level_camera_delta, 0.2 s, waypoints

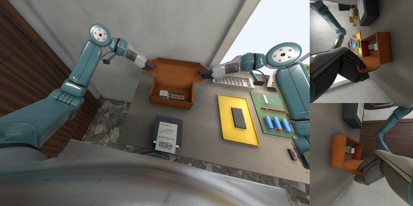R 235 344 364, -24 69 68, -94 1 -35, 19, tips 15 28 125, 21 58 125, 4 66 126. L -29 345 419, 49 69 54, -73 -2 68, 19, tips 15 -27 125, 21 -56 126, 4 -66 126. Base. Camera 1304, 0 86 51, 100 0 0

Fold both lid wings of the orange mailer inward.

R497500495500511500487t502513497i500495498m500497499 L501500495500489500481t503475492i499511494m500508497 B500500500
